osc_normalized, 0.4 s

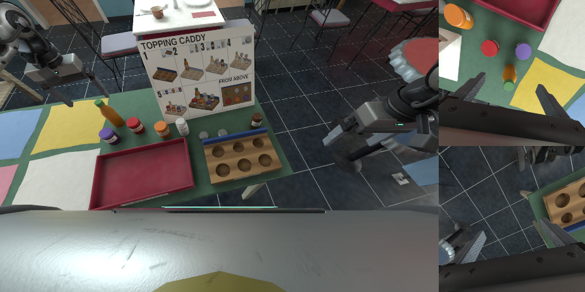R 300 -350 191, 0 0 -100, 0 100 0, 110. L 469 433 180, 0 0 -100, -38 93 0, 101. Base. Head 0 62. Camera 104 0 529, 47 0 -88, 0 -100 0

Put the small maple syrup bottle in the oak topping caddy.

[0.000, 0.000, 0.000, 0.000, 0.000, 0.000, -1.00, 0.118, 0.045, -0.211, 0.000, 0.000, 0.000, -0.51, 0.000, 0.000, 0.000, 0.000, 0.000]
